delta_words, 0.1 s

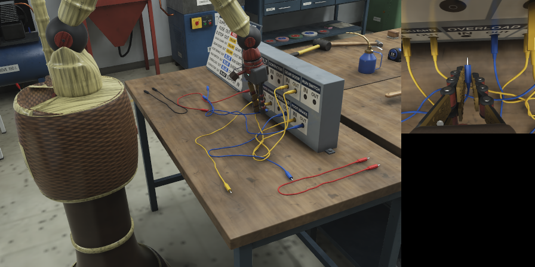R 184 630 1339, 16 98 8, 38 2 -93, 11. Base. Camera 716, -3 47 88, 100 7 0

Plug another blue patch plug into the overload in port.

R right 22 down 9 away 9 tipright 1 close 11 B500500500
